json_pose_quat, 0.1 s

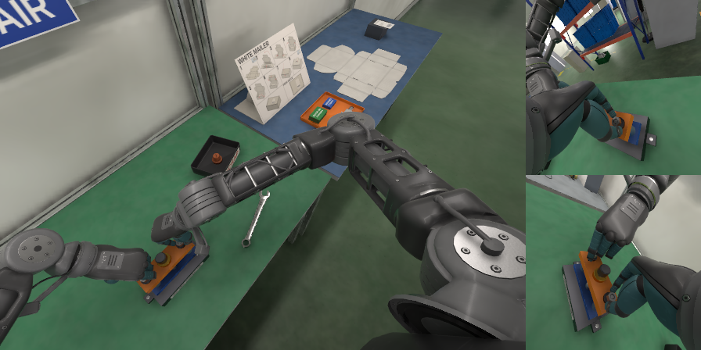R 485 -54 119, 1 -2 -100, 74 67 0, 10, tips 14 29 124, 15 64 126, 7 44 64, -10 42 56. L 485 54 120, 1 0 -100, 73 68 0, 11, tips 15 -29 124, 15 -65 126, 6 -45 63, -10 -42 56. Base. Camera 204 -55 701, 35 -43 -83, -78 -63 0
{"right": {"position": [0.485, -0.054, 0.119], "rotation": [0.008, 0.404, 0.915, -0.005], "gripper": 0.010, "thumb": [0.014, 0.029, 0.124], "index": [0.015, 0.064, 0.126], "middle": [0.007, 0.044, 0.064], "ring": [-0.010, 0.042, 0.056]}, "left": {"position": [0.485, 0.054, 0.120], "rotation": [0.005, 0.399, 0.917, 0.000], "gripper": 0.011, "thumb": [0.015, -0.029, 0.124], "index": [0.015, -0.065, 0.126], "middle": [0.006, -0.045, 0.063], "ring": [-0.010, -0.042, 0.056]}, "base": [0.000, 0.000, 0.000]}

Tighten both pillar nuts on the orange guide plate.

{"right": {"rotation": [0.005, 0.227, 0.974, -0.001], "thumb": [0.014, 0.030, 0.124], "index": [0.016, 0.064, 0.126], "middle": [0.007, 0.041, 0.068], "ring": [-0.010, 0.041, 0.061]}, "left": {"rotation": [0.004, 0.221, 0.975, 0.001], "gripper": 0.010, "index": [0.015, -0.065, 0.125], "middle": [0.006, -0.042, 0.067], "ring": [-0.010, -0.041, 0.061]}}
